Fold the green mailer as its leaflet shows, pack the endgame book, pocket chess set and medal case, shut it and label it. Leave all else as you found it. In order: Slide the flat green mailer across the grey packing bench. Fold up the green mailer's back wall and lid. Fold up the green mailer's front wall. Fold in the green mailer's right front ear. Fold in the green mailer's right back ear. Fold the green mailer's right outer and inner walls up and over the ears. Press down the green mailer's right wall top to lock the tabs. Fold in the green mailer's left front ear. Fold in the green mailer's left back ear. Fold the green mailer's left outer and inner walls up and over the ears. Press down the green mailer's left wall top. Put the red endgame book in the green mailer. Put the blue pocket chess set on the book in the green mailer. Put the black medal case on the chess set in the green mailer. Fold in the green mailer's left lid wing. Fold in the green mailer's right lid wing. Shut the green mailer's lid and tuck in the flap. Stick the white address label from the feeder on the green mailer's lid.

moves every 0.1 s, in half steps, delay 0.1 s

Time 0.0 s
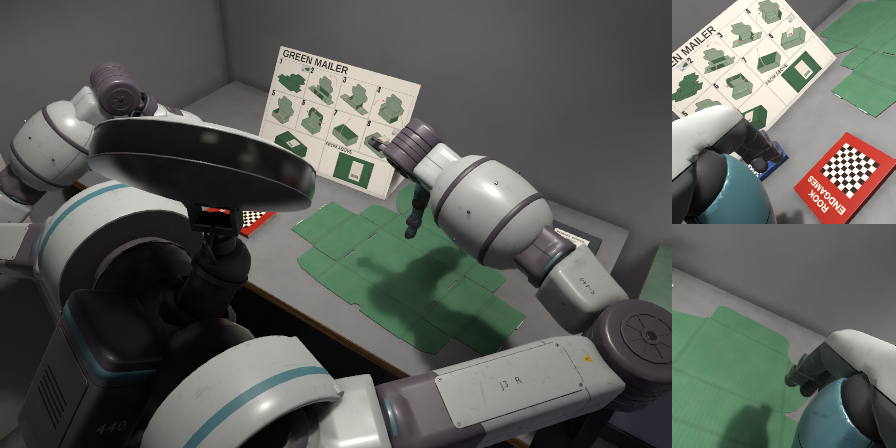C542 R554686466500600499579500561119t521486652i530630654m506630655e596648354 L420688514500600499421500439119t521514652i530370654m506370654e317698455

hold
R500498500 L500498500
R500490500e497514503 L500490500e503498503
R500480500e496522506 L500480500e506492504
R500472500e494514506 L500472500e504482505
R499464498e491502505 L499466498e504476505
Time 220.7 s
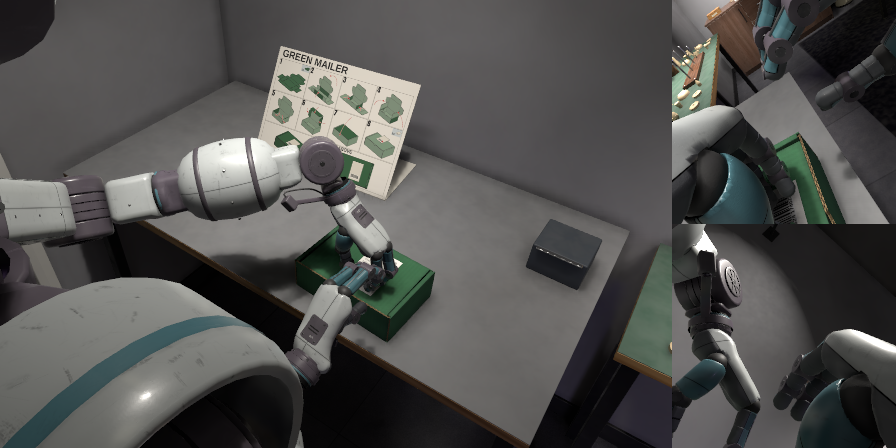C542 R514682412562535570523406525050t521523653i534593654m509593654e497696254 L516702439498600501418498557025t522466653i530419654m506420654e388657435

Lm500498500
hold
Lm500497501
Lt499500500i499499500
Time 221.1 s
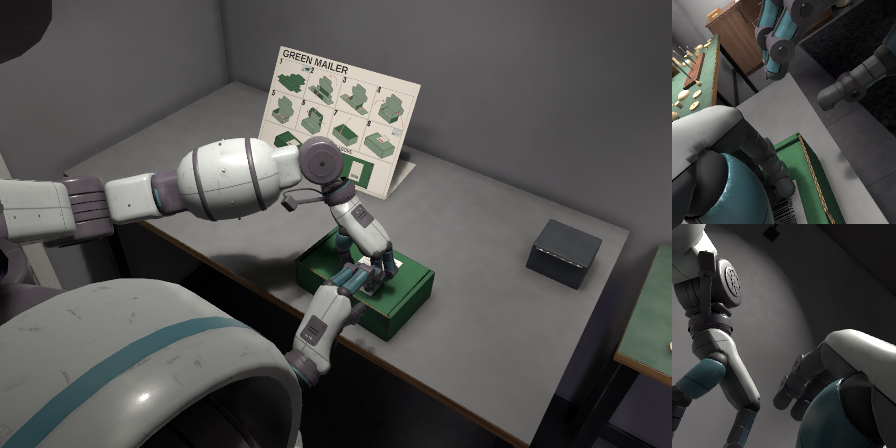C542 R514683412562535570524406526050t521523653i534593654m509593654e497696254 L516702439499600501418498557026t522465653i530419654m506419654e388657435

hold
Lm499498501
hold
Li500499501
Lt500500501
R501498502 Lm500498502
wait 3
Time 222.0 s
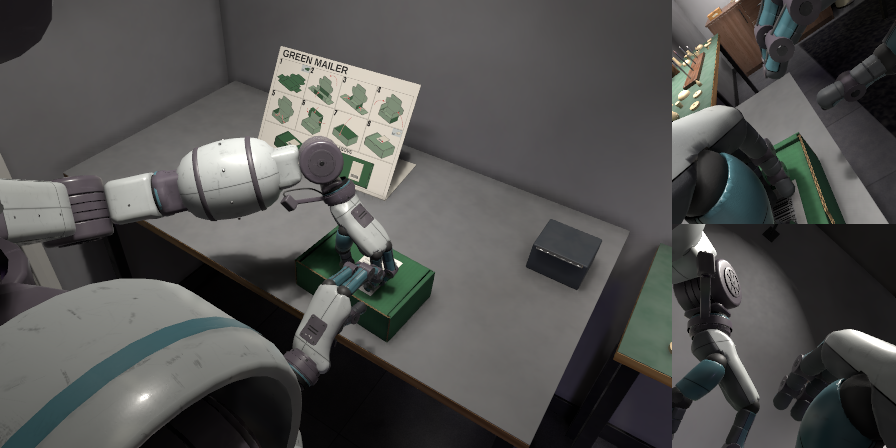C542 R514682412562535570524406526050t521523653i534593654m509593654e496696254 L516701439499600501418498557025t521465654i529419655m505419655e388657435

Li501499500
hold
Lm501498501
L501502502500500500500t499501499
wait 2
R500500500 Li499500500
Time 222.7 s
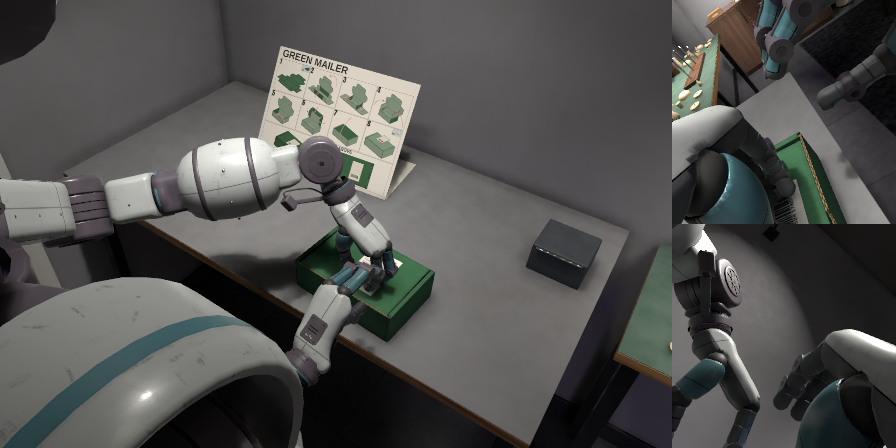C542 R514682412562535570524406526050t521523653i534593654m509593654e496696254 L516701440499600502418498557026t521465653i530418655m506419655e388657435

Lm499498501
hold
L500506500t501500501
R499502498499500498500 L497510499499500503500
hold
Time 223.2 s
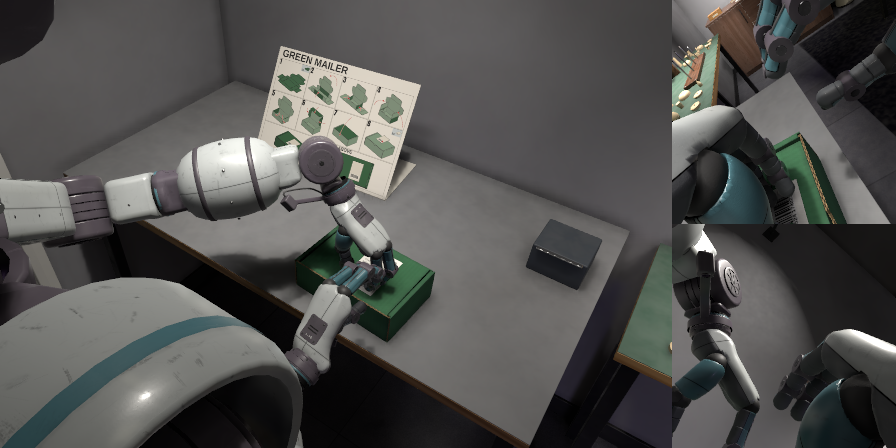C542 R514682412562535570523406525050t521523653i534593654m509593654e496696254 L516701439499600502418498557027t521466653i529418655m506419655e388657435

Lt500499500
L498510501501502502500i501501500
hold
hold
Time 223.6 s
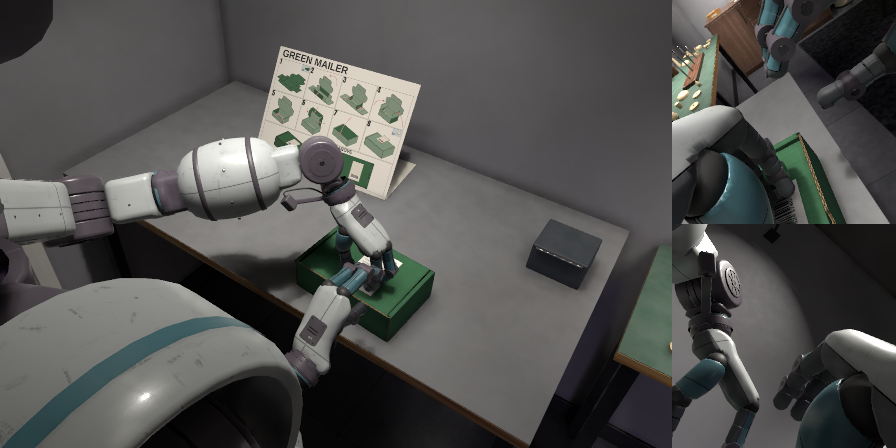C542 R514682412563534570523406526050t521523653i534593654m509593654e497696253 L516701439499600502418498557027t521466654i530419655m506418655e388657435

L496494499
L499480504t500499499
L519472525
R502500499 L541478548i499500500m500501499
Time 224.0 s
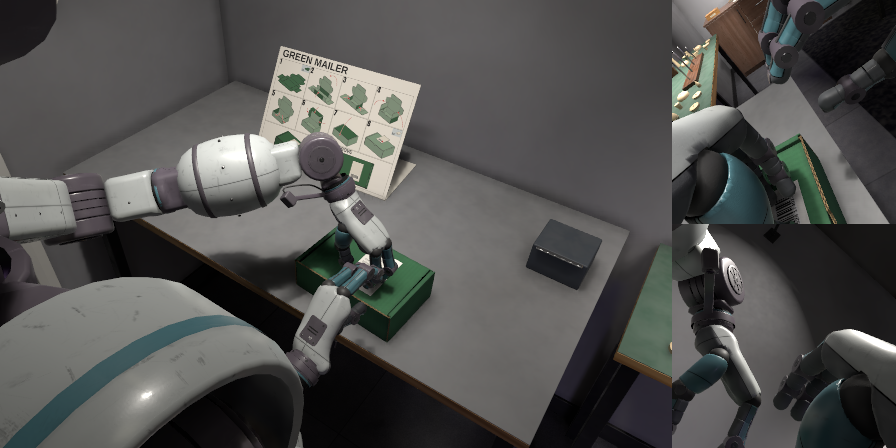C542 R514682412563534570523406526050t521523653i534593654m509593654e497696253 L516699440498600502418497557026t522465653i530419655m505417656e388656436

R502504499 L556496562t500501500m500502499
L557508566
L538518545
L514526518
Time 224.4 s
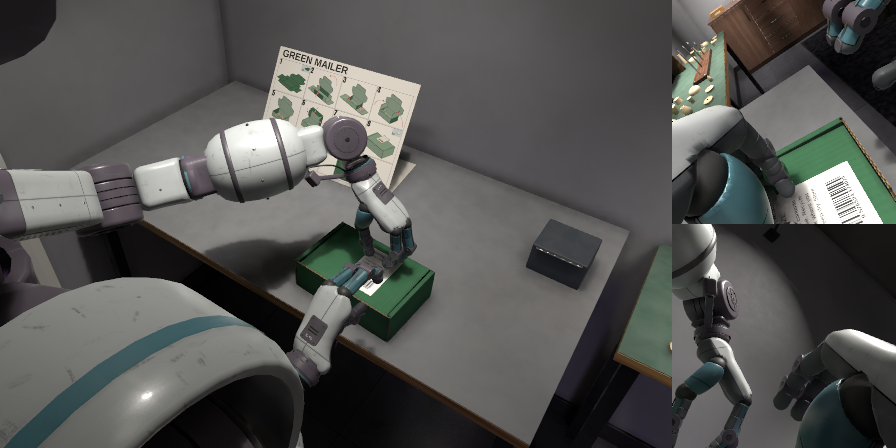C542 R514682412563534570523406526050t521523653i534593654m509593654e497696253 L527698453497600501418497558026t522465653i529419655m506419655e401652438

L501526502
L497518499
L497514499
Li501499500
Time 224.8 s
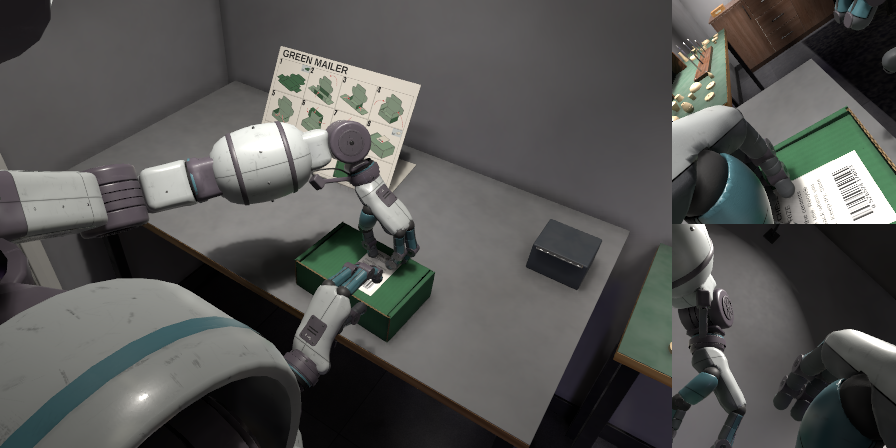C542 R514682412563534570523406526050t521523653i534593654m509593654e497696253 L528701454498600501418498557025t522465653i529420655m505419654e404652437

L496514501
Lm501498501
hold
Li500498501
Lt499501501m500498501
hold
L496510501t499503501i500495501m500495501
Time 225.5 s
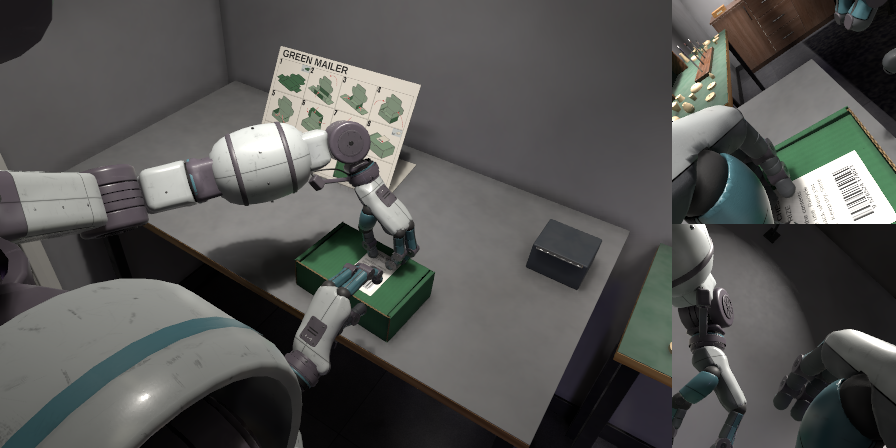C542 R514683412563534570523406526050t521523653i534593654m509593654e497696253 L528701454499600501418498557025t522465653i530420654m506420654e403653437

L498488501t499508500i500491500m500491501
L494462500t499514500i500486500m500486501
L475434493500498500500t500513500i500487500m500487500
L448428488499492498500t501511500i500490500m500490500
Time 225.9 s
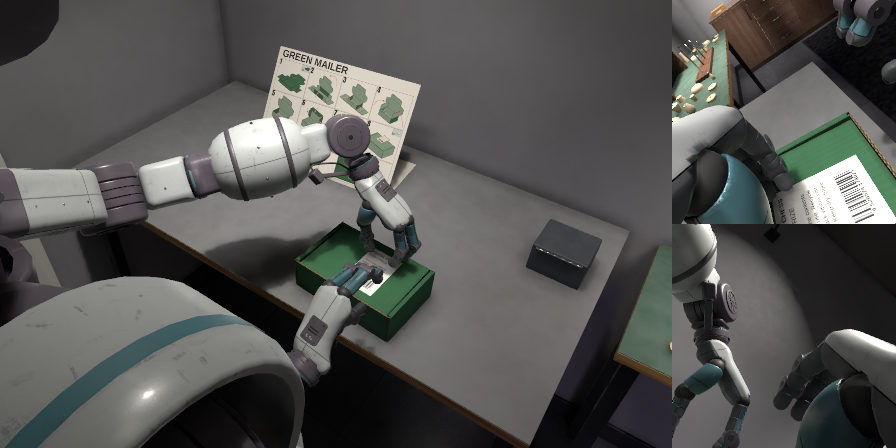C542 R514682412563534570523406526050t521523653i534593654m509593654e497696253 L527696454498600502418497557045t521474653i530409655m506409655e403652438

L411452499497484497500
L388474517496476495500m500498500e370498502
L376486527496474495500
R498500501500500500500 L376488527496474495500
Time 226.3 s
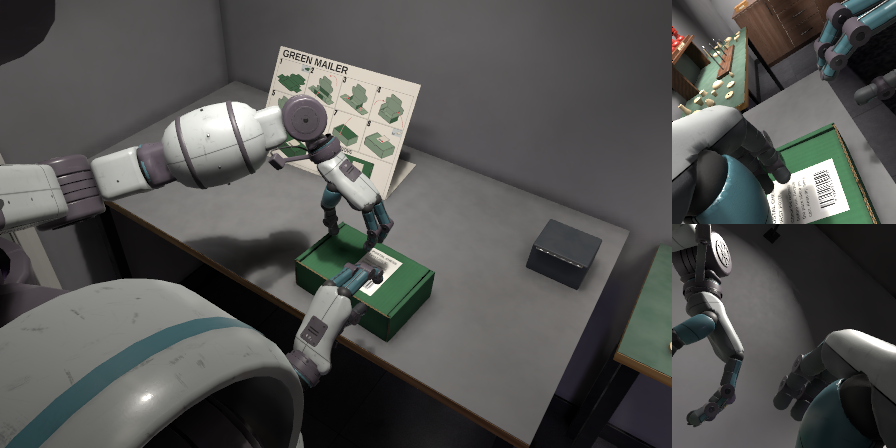C542 R514682412562534570523406526050t521523653i534593654m509593654e497696253 L508686455501600501411500546060t522482653i530402655m506402655e383650440

L376490527496472493500
L378488525496472493500
L378488525496474495500
R500502500 L386488524496476495500
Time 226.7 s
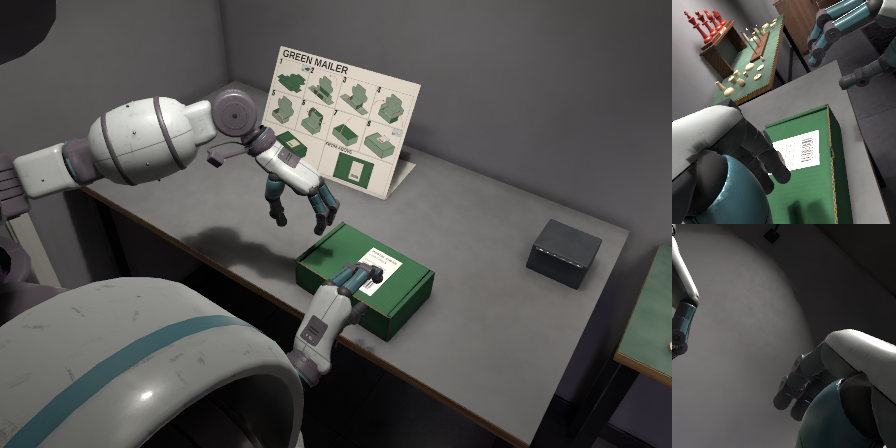C542 R514682412562534570523406526050t521523653i534593654m509593654e497696253 L482683460506600499404506527060t522482653i530401655m506402655e353647436

L427494515497484497500
L475500506
hold
hold
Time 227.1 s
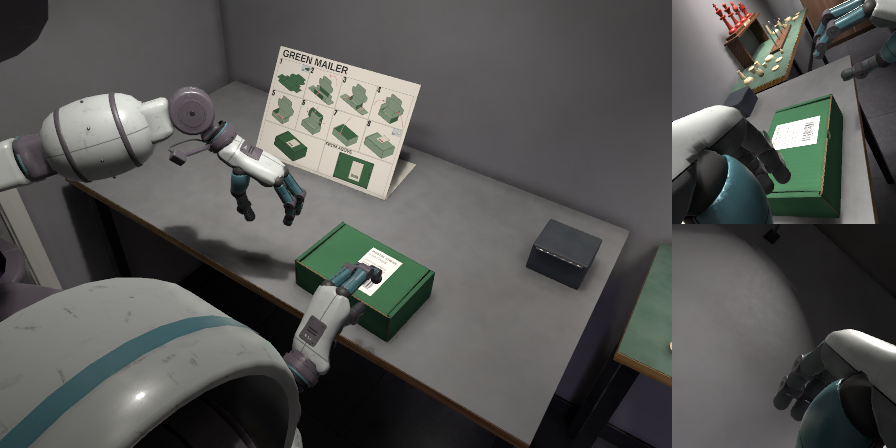C542 R513682412562534570523406526050t521523653i534593654m509593654e497696253 L470682463509600499402509517060t522482653i530402655m506402655e335642431

hold
hold
L497500499
L498498501
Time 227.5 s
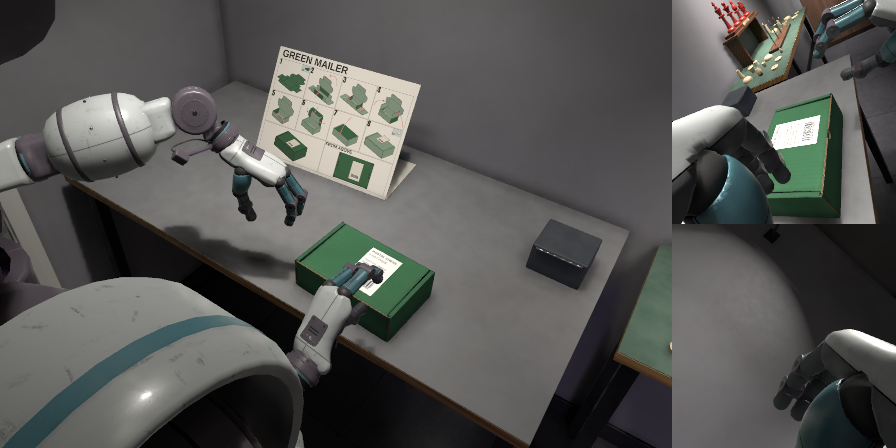C542 R514682412562534570523406526050t521523653i534593654m509593654e497696253 L470682463508600498402509518060t522482653i530402655m506402655e336642432

hold
L500500500
hold
hold
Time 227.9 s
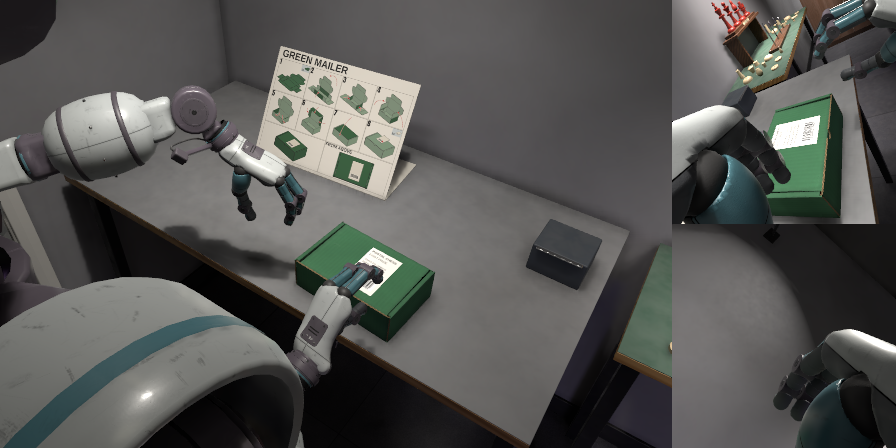C542 R514683412562534570523406526050t521523653i534593654m509593654e497696253 L470682463508600498402508518060t522482653i530402655m506402655e336641432

hold
R500500500
hold
hold
